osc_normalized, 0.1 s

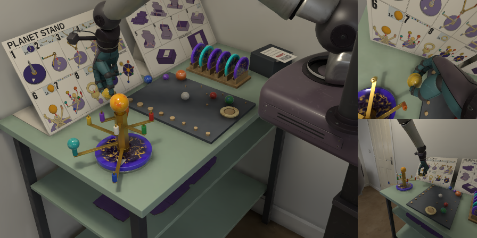R 635 221 118, -44 9 -90, 88 -17 -45, 29, tips 15 25 124, 23 69 125, 6 69 125, -10 43 56, -22 42 51. Base. Camera -308 833 764, 60 -57 -56, -69 -72 0

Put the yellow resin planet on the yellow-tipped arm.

[-0.035, 0.101, 0.022, 0.003, -0.008, 0.036, 0.70, 0.000, 0.000, 0.000, 0.000, 0.000, 0.000, 0.000, 0.000, 0.000, 0.000, 0.000, 0.000, 0.000, 0.000, 0.000, 0.000, 0.000, 0.000]
